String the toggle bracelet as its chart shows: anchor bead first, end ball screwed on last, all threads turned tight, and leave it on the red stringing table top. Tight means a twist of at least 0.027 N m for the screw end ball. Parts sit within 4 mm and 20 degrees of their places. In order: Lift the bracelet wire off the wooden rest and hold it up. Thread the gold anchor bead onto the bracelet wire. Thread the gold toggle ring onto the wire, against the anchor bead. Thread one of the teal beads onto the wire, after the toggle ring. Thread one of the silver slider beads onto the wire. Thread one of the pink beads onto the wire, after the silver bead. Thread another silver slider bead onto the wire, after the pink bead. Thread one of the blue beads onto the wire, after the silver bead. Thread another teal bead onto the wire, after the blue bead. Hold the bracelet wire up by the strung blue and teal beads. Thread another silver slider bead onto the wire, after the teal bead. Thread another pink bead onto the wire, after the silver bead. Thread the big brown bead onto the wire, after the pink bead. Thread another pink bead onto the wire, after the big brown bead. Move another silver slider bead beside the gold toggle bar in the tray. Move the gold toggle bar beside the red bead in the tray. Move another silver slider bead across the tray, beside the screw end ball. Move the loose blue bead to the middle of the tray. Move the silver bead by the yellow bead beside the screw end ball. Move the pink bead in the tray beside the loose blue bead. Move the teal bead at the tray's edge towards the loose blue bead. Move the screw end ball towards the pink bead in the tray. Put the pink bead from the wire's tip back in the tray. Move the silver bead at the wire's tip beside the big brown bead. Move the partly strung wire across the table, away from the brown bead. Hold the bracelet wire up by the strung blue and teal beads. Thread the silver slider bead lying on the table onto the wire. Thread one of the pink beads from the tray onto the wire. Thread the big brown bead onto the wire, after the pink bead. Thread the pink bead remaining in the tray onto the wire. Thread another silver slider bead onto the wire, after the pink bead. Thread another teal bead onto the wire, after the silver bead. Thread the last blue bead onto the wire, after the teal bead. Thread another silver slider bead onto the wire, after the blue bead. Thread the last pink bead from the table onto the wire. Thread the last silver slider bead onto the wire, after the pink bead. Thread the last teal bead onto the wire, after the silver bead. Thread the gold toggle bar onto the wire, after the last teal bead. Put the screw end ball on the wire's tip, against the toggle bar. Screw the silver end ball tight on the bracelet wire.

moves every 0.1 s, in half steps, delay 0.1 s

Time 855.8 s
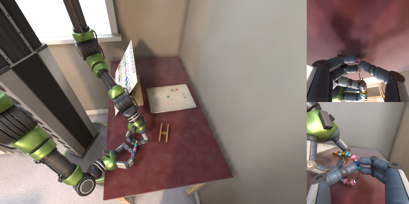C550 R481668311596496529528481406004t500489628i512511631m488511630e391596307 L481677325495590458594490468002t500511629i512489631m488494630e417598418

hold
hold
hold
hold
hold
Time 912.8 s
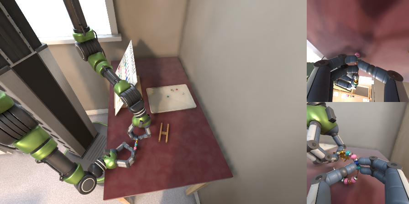C550 R481669313596496529528481406004t500489629i512509630m488511631e393596307 L483672330481588456598515487000t500508629i512491631m488495629e419598418

hold
L503494497
hold
L499496496
L497496497
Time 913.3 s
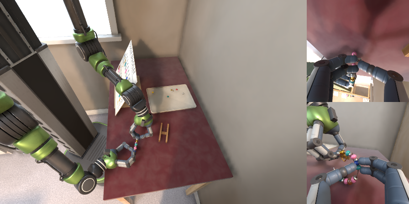C550 R481669313596496529528481406004t500489629i512509630m488511631e393596307 L485671331481588456598515487000t500508629i512491631m488495629e419598417

hold
Li500503499
hold
hold
Li500502499m500499500
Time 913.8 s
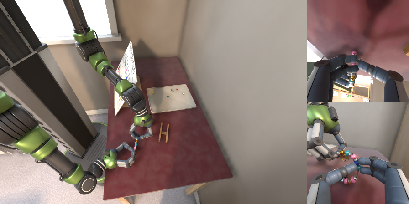C550 R481669313596496529528481406004t500489629i512509630m488511631e393596307 L485671330481588456598515487000t500508629i512491631m488495629e419598417

Lt500498499
hold
hold
hold
hold
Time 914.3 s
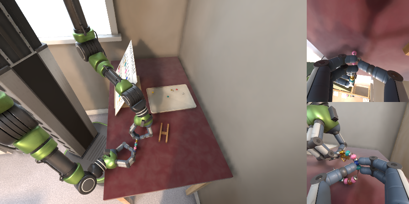C550 R481669313596496529528481406004t500489629i512509630m488511631e393596307 L485671330481588456598515487000t500508629i512490631m488495629e419598417

Lt500499500i500503499
hold
Lm500501500
Lt500499499i500501499
Rt500504498i500498499 Li500501499
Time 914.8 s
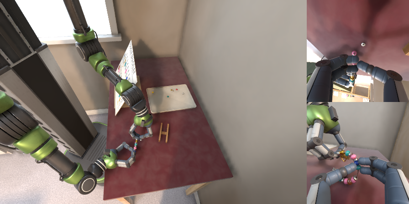C550 R481669313596496529528481406004t500489629i512509630m488511631e393596307 L485671330481588456598515487000t500507628i512494630m488495629e419598417

Lt500498499i500502500m500502500
Li500501500
Li500501500m500501500
Li500501500m500501500
Lt500499500
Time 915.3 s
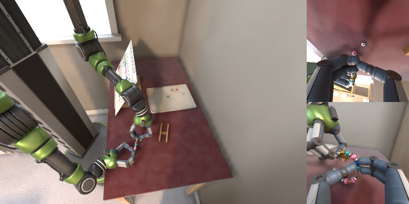C550 R481669313596496529528481406004t500489629i512509630m488511631e393596307 L485671330481588456598515487000t500506628i512495630m488496630e419598417

hold
hold
hold
hold
hold
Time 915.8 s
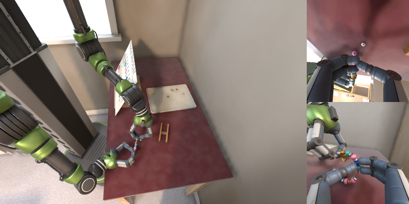C550 R481669313596496529528481406004t500489629i512509630m488511631e393596307 L485671330481588456598515487000t500506628i512495630m488496630e419598417

hold
hold
hold
hold
hold
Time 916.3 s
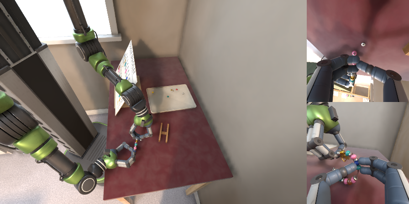C550 R481669313596496529528481406004t500489629i512509630m488511631e393596307 L485671330481588456598515487000t500506628i512495630m488496630e419598417

hold
hold
hold
hold
hold
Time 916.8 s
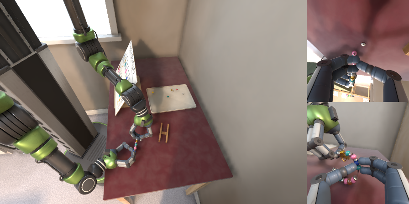C550 R481669313596496529528481406004t500489629i512509630m488511631e393596307 L485671330481588456598515487000t500506628i512495630m488496630e419598417

hold
hold
hold
hold
hold
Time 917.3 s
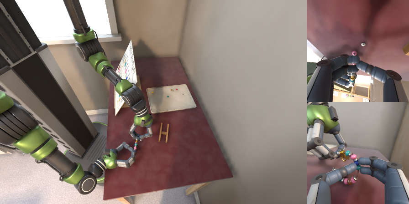C550 R481669313596496529528481406004t500489629i512509630m488511631e393596307 L485671330481588456598515487000t500506628i512495630m488496630e419598417

hold
hold
hold
hold
hold
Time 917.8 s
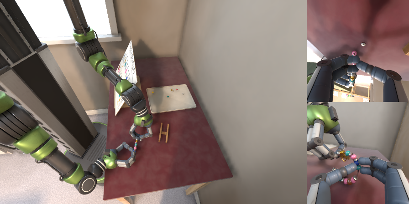C550 R481669313596496529528481406004t500489629i512509630m488511631e393596307 L485671330481588456598515487000t500506628i512495630m488496630e419598417

hold
hold
hold
hold
hold
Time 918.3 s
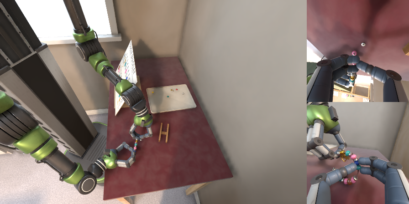C550 R481669313596496529528481406004t500489629i512509630m488511631e393596307 L485671330481588456598515487000t500506628i512495630m488496630e419598417

hold
hold
hold
hold
hold
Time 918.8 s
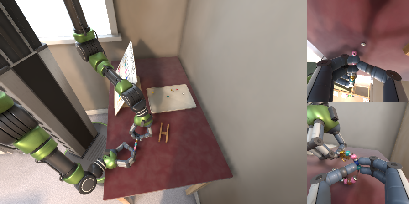C550 R481669313596496529528481406004t500489629i512509630m488511631e393596307 L485671330481588456598515487000t500506628i512495630m488496630e419598417

hold
hold
hold
hold
hold
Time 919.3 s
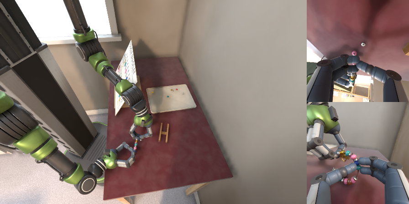C550 R481669313596496529528481406004t500489628i512509630m488511631e393596307 L485671330481588456598515487000t500506628i512495630m488496630e419598417

hold
hold
hold
hold
hold
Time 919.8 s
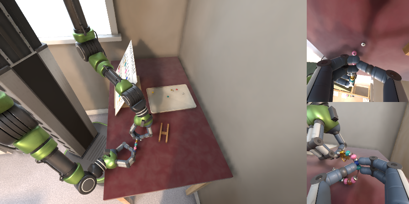C550 R481669313596496529528481406004t500489628i512509630m488511631e393596307 L485671330481588456598515487000t500506628i512495630m488496630e419598417

hold
hold
hold
hold
hold
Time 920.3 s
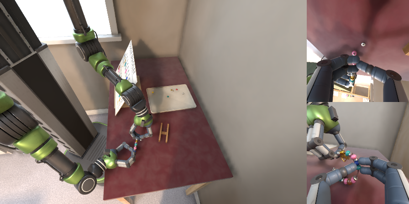C550 R481669313596496529528481406004t500489628i512509630m488511631e393596307 L485671330481588456598515487000t500506628i512495630m488496630e419598417

hold
hold
hold
hold
hold
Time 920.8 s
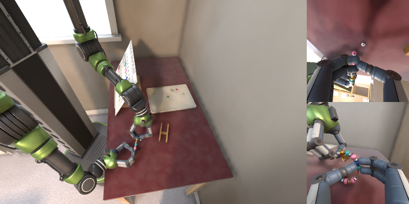C550 R481669313596496529528481406004t500489628i512509630m488511631e393596307 L485671330481588456598515487000t500506628i512495630m488496630e419598417

hold
hold
hold
hold
hold
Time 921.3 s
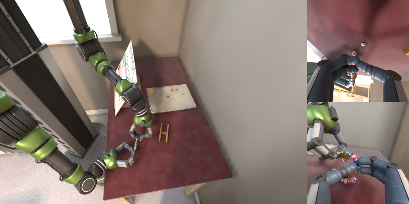C550 R481669313596496529528481406004t500489628i512509630m488511631e393596307 L485671330481588456598515487000t500506628i512495630m488496630e419598417

hold
hold
hold
hold
hold
